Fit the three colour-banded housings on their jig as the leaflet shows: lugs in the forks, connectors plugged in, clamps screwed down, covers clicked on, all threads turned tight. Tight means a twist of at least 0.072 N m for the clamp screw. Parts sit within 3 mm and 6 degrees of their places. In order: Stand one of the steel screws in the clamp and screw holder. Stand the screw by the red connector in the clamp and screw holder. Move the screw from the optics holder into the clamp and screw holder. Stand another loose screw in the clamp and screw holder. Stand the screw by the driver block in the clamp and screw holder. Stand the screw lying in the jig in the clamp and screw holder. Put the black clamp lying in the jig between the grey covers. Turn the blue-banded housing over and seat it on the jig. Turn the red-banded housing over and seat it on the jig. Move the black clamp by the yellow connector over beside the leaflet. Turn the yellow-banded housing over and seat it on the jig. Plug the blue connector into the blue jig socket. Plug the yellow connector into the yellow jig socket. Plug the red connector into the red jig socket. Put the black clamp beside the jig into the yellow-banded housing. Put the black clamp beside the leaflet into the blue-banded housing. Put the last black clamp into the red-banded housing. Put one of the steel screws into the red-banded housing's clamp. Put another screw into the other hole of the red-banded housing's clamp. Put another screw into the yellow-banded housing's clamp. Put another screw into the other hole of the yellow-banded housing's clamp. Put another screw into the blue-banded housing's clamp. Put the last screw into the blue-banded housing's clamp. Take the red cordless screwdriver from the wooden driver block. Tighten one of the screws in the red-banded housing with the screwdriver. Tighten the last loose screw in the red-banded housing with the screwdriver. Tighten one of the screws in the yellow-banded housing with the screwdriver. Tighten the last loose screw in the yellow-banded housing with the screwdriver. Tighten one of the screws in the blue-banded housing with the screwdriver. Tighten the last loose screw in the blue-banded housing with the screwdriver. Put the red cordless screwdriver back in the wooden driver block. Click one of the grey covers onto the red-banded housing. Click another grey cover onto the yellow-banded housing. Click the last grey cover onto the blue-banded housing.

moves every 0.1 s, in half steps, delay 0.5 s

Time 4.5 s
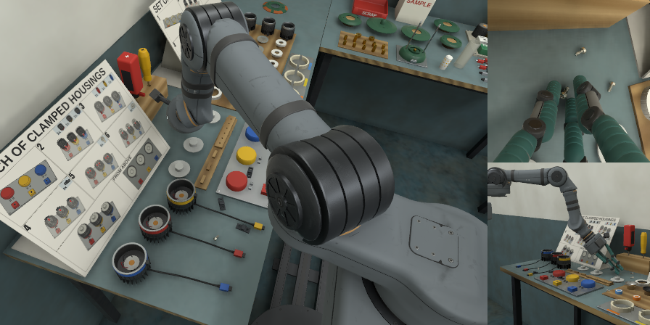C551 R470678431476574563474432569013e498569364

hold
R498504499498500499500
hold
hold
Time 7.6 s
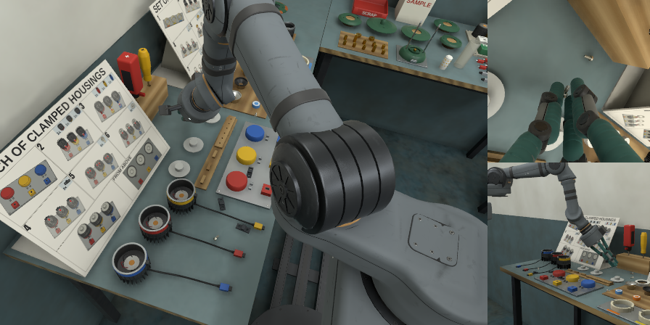C551 R476669427467578554412454514010e506556369

R530500484523432472500
R530500484522432474500e539498509
R530500484524432475500
R528502483525432476500
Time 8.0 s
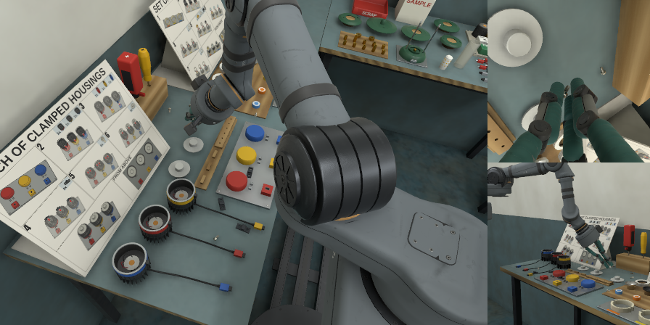C551 R482669424462580548409479463010e514554372

R528502483524434478500
R529500485526434479500
R530500484528432480500
R528500483529430481500
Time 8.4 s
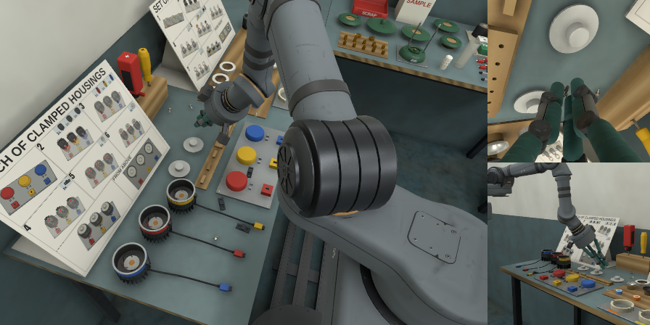C551 R489669420456581540444510418010e525552375

R528500483530432484500
R530500484530432484500
R530500484532432485500
R525504488532432488500
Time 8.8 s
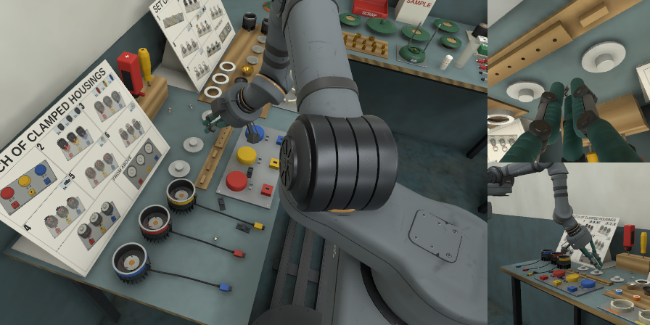C551 R496669416452581533494534406010e532552377

R519512489531434489500
R512518493528440490500
R505518496526450493500
R501512498515470495500
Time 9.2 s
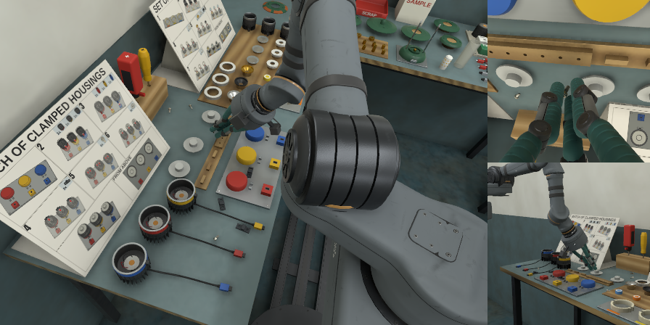C551 R502669412448581525545552427010e540552378

hold
hold
hold
hold
